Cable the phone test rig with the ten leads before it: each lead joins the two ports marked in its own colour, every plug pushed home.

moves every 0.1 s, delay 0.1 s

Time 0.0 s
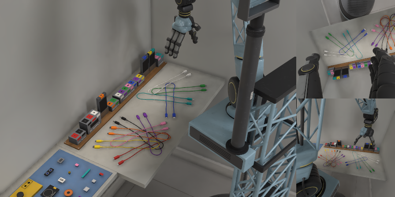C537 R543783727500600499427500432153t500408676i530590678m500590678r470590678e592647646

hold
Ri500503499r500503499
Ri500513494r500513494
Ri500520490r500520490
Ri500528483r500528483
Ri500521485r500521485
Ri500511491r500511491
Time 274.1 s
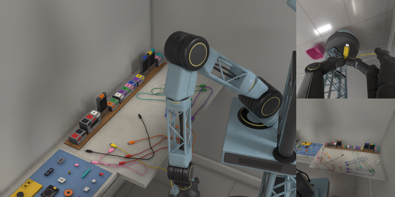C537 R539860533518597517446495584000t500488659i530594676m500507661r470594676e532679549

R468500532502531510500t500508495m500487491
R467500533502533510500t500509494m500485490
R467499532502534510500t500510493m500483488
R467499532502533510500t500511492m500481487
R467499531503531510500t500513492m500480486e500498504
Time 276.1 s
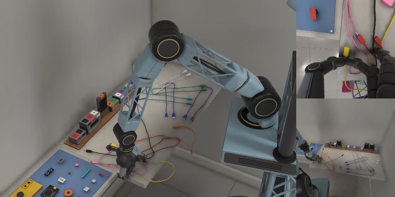C537 R476865582502599513544488589000t500489659i530594676m500507662r470594676e516688578

Rt500508495m500487492
Rt500507496i500499501m500489493r500499500
hold
hold
R502497502i500500499
R505495505r500500501
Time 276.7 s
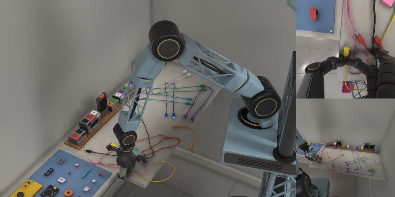C537 R476865582502599513544488589000t500489659i530593677m500507662r470594676e516687577

R511494510i500501500
R515496514i500501500
R515499515
R514503514
R510505510
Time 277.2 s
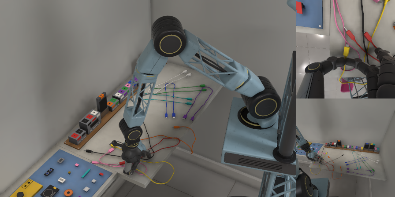C537 R483864589502599512544488589000t500489659i530594676m500507662r470594677e518684580

R506505505t500506496r500501499
R501503502t500503497i500508496m500494495r500508496
Rt500496498i500520489m500504497r500517491
R500500500t500491499i500520489m500511498r500522487
Rt500490501i500520487m500512500r500518488
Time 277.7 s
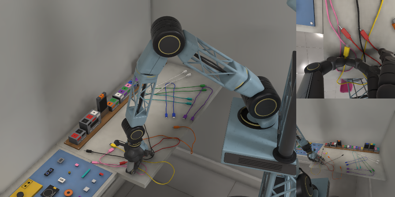C537 R484865590502599512544488589002t500486657i530611668m500511659r470610669e518685580

Rt500493501i500514489m500508501r500513490
Rt500497500r500509492
hold
hold
R500495500t500499500m500501500
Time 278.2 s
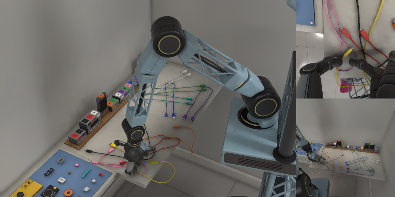C537 R484865590502599513544488589016t500479658i530625657m500519660r470624657e518685580

R501490500
R502482499
R503478499
R503484499
hold
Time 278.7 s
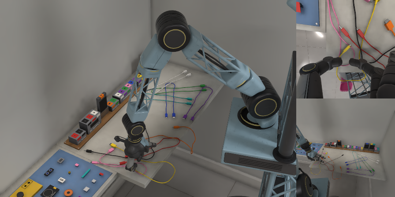C537 R485857590502599513544488589018t500479657i530625657m500519660r470625657e523679581

hold
hold
hold
hold
hold
R500495510500495500500t500501500m500498499
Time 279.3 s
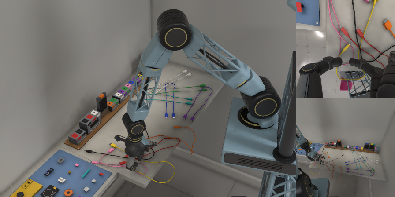C537 R485857590502599513544488589018t500479657i530625657m500519660r470625657e523679581

R500491521499490499500t500505498i500497503m500492496r500496504
R500490533498482499500t500501500i500499500m500498499r500500501e506491541
R500491540498475499500t500505498i500497502m500493497r500496504e507492549
R501492542499471498500t500499501i500502498m500503502r500501499e509494550
R501493541499470498500i500503497
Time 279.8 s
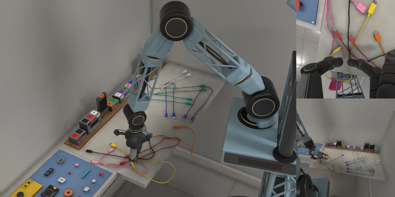C537 R485854601501599511521489597010t500481657i530620661m500515658r470623658e525676595

R501494539499471499500i500503497
R501495539499471499500i500505496r500503497
R501496538499471499500i500503497
R500496538499472499500
R501496538499472499500i500505496r500504496
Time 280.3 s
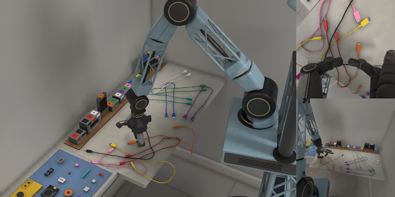C537 R485851624498600508462492592014t500480658i530620662m500517660r470622660e533674625

R501496538500471500500i500505496e519504549
R500497538500471500500e521505548
R500498538500471500500i500504496e522507546
R500498538500471500500i500502498
R501498539500470500500
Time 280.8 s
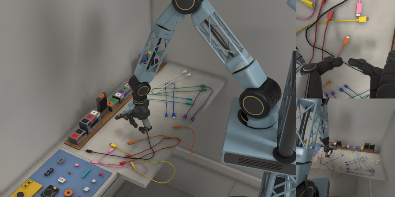C537 R485849643495600505420493560014t500480658i530624658m500517660r470622659e544677649

R501499541501469500500
R501500543501468500500
R501501543501467501500e532519549
R501503545501467501500
R501508546501468501500
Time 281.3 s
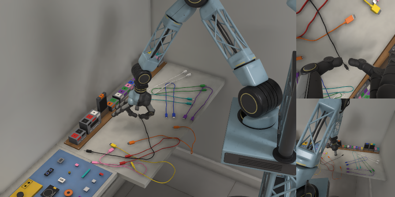C537 R485849665492600502401492506014t500480658i530624657m500517660r470622659e559686674

R500513545501470501500
R500516536501478501500
R501517521501489501500
R500513507e499511507
hold
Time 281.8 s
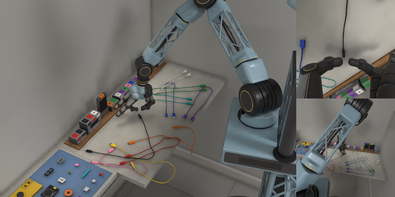C537 R485856682490600499406490468014t500480658i530624657m500517660r470622659e567698688

hold
hold
hold
R500500500
hold
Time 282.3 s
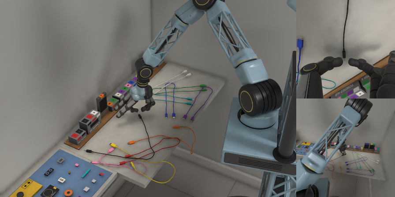C537 R485857683490599500406490469014t500480658i530624657m500517660r470622659e567698688

hold
R501504496500498500500
R503508493500497500500
R504510491500496500500
R504510491500496500500
R504510492500497500500
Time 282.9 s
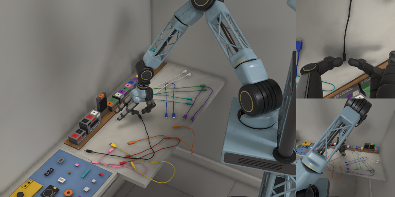C537 R486860680490599500407490464014t500480658i530624657m500517660r470622659e565699687

R503511493500498500500
R502510496
R501509498500499500500
R500507500
R500506500
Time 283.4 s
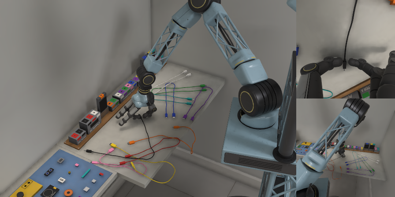C537 R488865677490599499408490461014t500480658i530624657m500517660r470622659e561701687

R500505500
R500505500
R500504500
R500503499
hold
